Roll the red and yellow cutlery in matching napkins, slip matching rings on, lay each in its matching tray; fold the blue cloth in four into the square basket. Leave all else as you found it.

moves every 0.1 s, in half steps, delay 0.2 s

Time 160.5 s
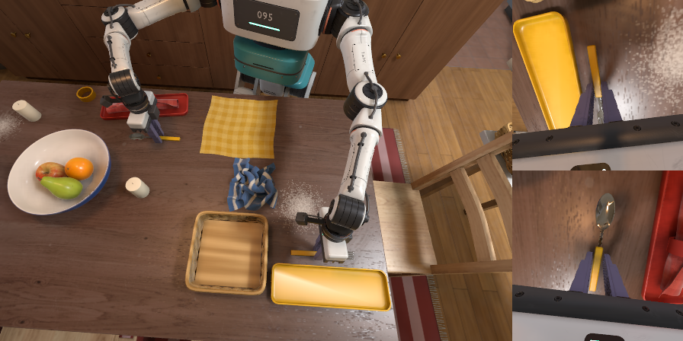C565 R413688370500600500504500600021e389627440 L550687270499598479503521598015e571618356

R500500500500500500494
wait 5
L500502500
hold
L500504500
hold
hold
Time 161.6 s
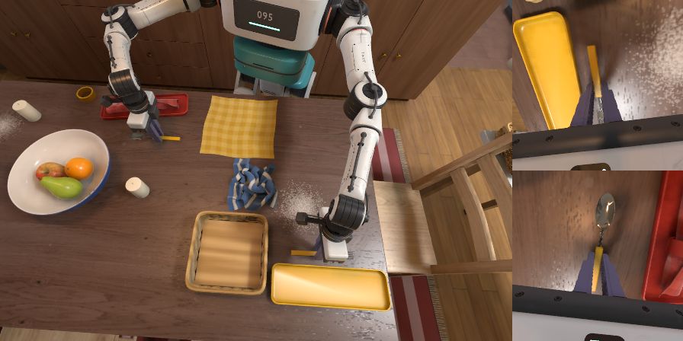C565 R413688370500600500504500600014e389627440 L550687270499598479503521598015e571618356

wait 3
R500496500 L500500502
R502490500500498500500 L500496502
R504482500500496500500 L500486504
R504476500500496500500 L500476506
R504472500500494500500 L500470508
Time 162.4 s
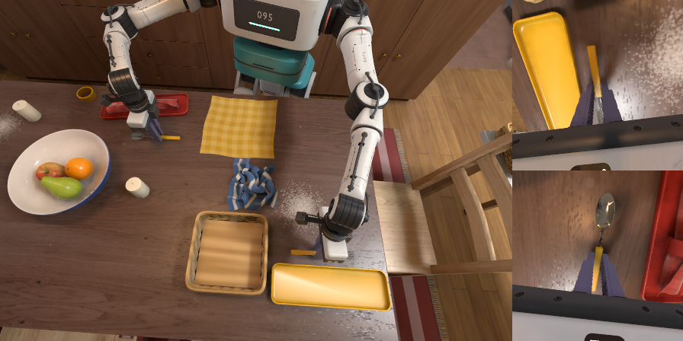C565 R413686370500600500503500600014e389627440 L550686270499598479503521598015e572618356

R504468498500492500500 L502468510
R506468500500492500500e500480494 L500470512
R508472500500490500500 L502472512502500500500
R510478500500484500500 L501476516
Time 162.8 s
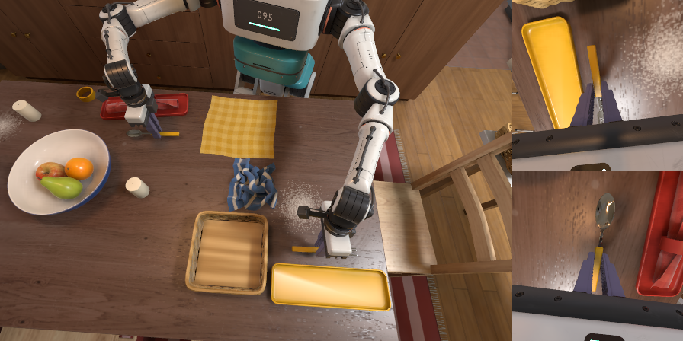C565 R414680370500600500498500600014e389624440 L550680272499598479503521598015e577615356

R516482501500478500500 L501480522504500500500
R520486503500472500500 L501484528e528484503
R522490503500468500500 L499486532504502500500
R524492503502466500500 L501488534506502500500
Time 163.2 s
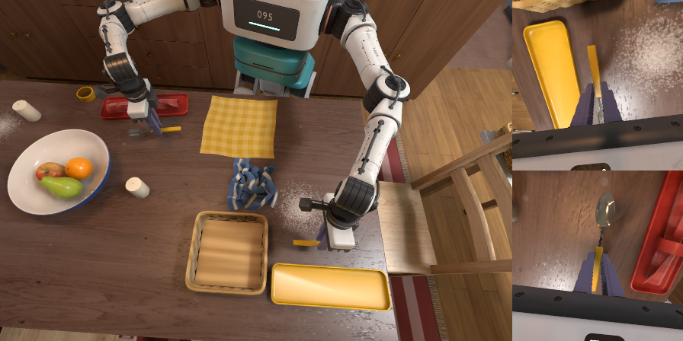C565 R417675370500600500484500599014e389622438 L550675276500598481503519598015e582613356

R526492501502466500500 L501488532506500500500
R524492503500466500500 L501488532506500500500
R522492503500468500500 L501488534506500500500
R524492501500468500500 L499488534506500500500
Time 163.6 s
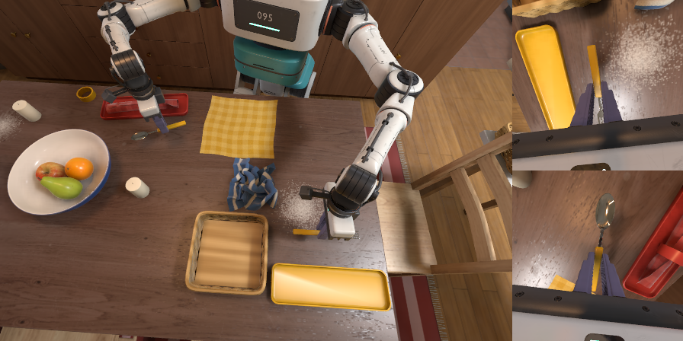C565 R423673370500600500459500591014e390621436 L550672283500599484504516599015e589610358

R526492501500466500500e504492492 L501490532506500500500
R524492503500466500500e504492492 L499488532506500500500
R524492503500466498500e504496492 L501488534506500500500
R524494503500466498500e504498492 L501488532506500500500
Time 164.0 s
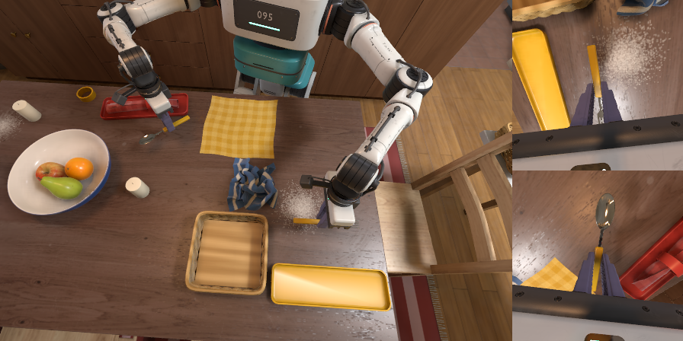C565 R428671371500600500437500577014e391620434 L550669291499599488504512599015e594609359

R524492503500466500500e506492488 L501486532506500500500
R524492503500466500500e506494488 L499488534
R524492501500468500500 L501490534504500500500
R524490501500468500500 L501488532506500498500
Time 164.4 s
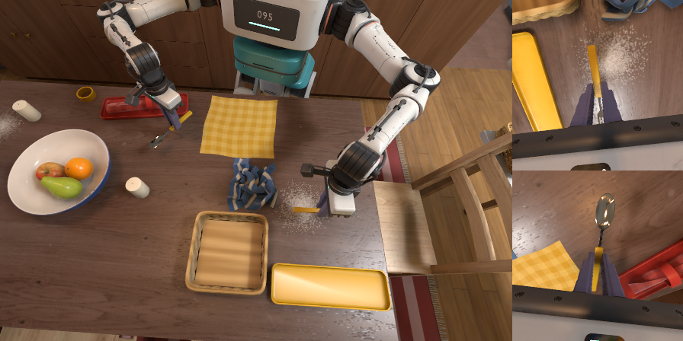C565 R433670371500600500418500558014e392619432 L550666298499600492504508600015e598608360

R524490503500466500500e504486492 L501486532506500498500
R524492503500466500500e504478492 L501488534506500500500
R524492503500466500500e504482492 L501488532506500500500
R524494503500466500500 L501488532506502500500
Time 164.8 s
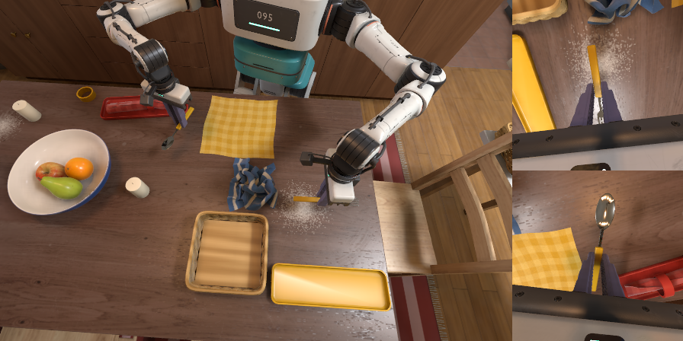C565 R439668372500600500406500535014e393618430 L550664305500600495504505600015e601607362

R524494501500468500500 L499490534506502500500
R524494501500468500500 L497492534504500500500
R524498501500466500500 L497494532
R526504501500466500500 L495498534502500500500
